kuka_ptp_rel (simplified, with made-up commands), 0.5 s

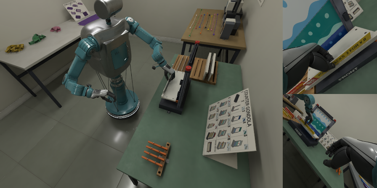R joints -20 36 45 123 93 -61 -43, 393 -397 930, 43 25 -87, 75 43 50, 19, tips 15 30 124, 24 64 126, 7 64 125. L joints 68 13 -66 86 20 -89 70, 603 55 873, 5 0 -100, -98 -19 -5, 1, tips 15 -39 124, 23 -54 126, 6 -55 125. Torso joints 267. Base. Camera 903 -726 1600, -41 53 -74, 82 56 -5

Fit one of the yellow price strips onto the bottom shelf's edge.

R: GRIP(12.2)
R: SET_thumb({thumb_x -0.1, thumb_y 5.3, thumb_z -0.8})
R: SET_index({index_x -0.5, index_y -3.2, index_z -0.9})
R: SET_middle({middle_x -0.5, middle_y -3.3, middle_z -0.8})
L: PTP_REL {A1 -0.03, A2 -0.08, A3 -0.04, A4 -0.11, A5 -0.05, A6 0.06, A7 0.02}
L: GRIP(3.9)
L: SET_thumb({thumb_x -1.6, thumb_y 12.0, thumb_z 3.1})
L: SET_index({index_x 1.3, index_y -7.1, index_z 1.9})
L: SET_middle({middle_x 0.3, middle_y -5.3, middle_z 2.0})
